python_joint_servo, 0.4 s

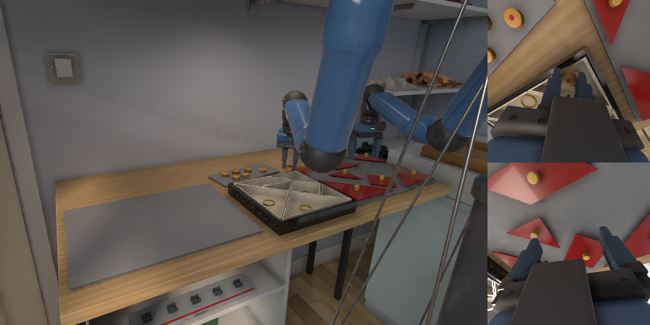R joints -2 18 90 0 -109 2, 540 -199 87, 0 0 -100, 0 -100 0, 94. L joints -13 12 96 2 -98 -15, 532 104 74, 16 -7 -98, -47 -88 -1, 25. Torso joints 734. Base. Camera -404 554 438, 90 -27 -33, -28 -96 3
right.servo_j([-0.035, 0.315, 1.579, 0.000, -1.895, 0.036])
right.gripper.move(0.094)
left.servo_j([-0.223, 0.217, 1.667, 0.039, -1.714, -0.256])
left.gripper.move(0.025)
torso.move(0.734)
base.move(0.000, 0.000, 0.000)

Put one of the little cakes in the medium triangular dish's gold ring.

left.servo_j([-0.250, 0.160, 1.724, 0.048, -1.723, -0.280])
